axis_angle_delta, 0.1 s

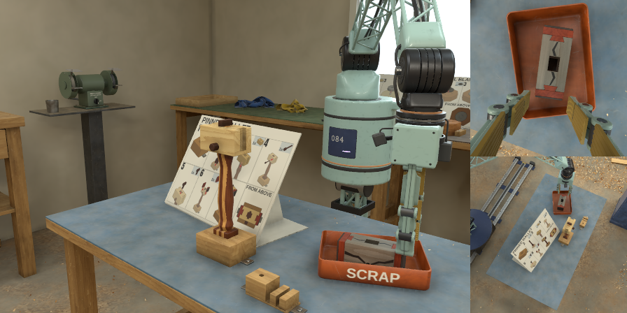R 837 547 89, 0 0 -100, -97 -24 0, 72. Base. Camera 1706 853 463, -72 -66 -23, -68 74 0

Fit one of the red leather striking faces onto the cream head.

position: 0.0 0.0 -2.5; rotation: 0.54 -0.84 0.01 0.3
base: 0.0 0.0 0.0
